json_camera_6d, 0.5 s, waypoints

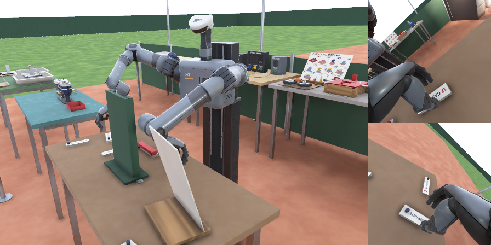R -426 20 1579, 3 94 35, -97 11 -20, 43, tips 16 17 124, 26 77 124, 6 77 124, -13 40 66. L -31 169 1191, 3 94 35, -83 22 -51, 44, tips 16 -16 124, 26 -77 125, 6 -77 125, -13 -40 67. Base. Camera 612, -3 -94 -34
{"right": {"position": [-0.426, 0.020, 1.579], "rotation": [0.227, 0.330, -0.916, -0.973, 0.109, -0.201], "gripper": 0.043, "thumb": [0.016, 0.017, 0.124], "index": [0.026, 0.077, 0.124], "middle": [0.006, 0.077, 0.124], "ring": [-0.013, 0.040, 0.066]}, "left": {"position": [-0.031, 0.169, 1.191], "rotation": [0.555, 0.272, -0.786, -0.831, 0.220, -0.510], "gripper": 0.044, "thumb": [0.016, -0.016, 0.124], "index": [0.026, -0.077, 0.125], "middle": [0.006, -0.077, 0.125], "ring": [-0.013, -0.040, 0.067]}, "base": [0.000, 0.000, 0.000]}

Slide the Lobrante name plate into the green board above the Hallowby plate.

{"right": {"position": [-0.424, 0.057, 1.592], "rotation": [0.287, 0.320, -0.903, -0.957, 0.132, -0.257], "gripper": 0.043, "thumb": [0.016, 0.017, 0.124], "index": [0.026, 0.077, 0.124], "middle": [0.006, 0.077, 0.124], "ring": [-0.013, 0.040, 0.066]}, "left": {"position": [-0.030, 0.170, 1.191], "rotation": [0.555, 0.273, -0.786, -0.831, 0.221, -0.510], "gripper": 0.044, "thumb": [0.017, -0.017, 0.124], "index": [0.026, -0.077, 0.124], "middle": [0.006, -0.077, 0.125], "ring": [-0.013, -0.040, 0.067]}, "base": [0.000, 0.000, 0.000]}
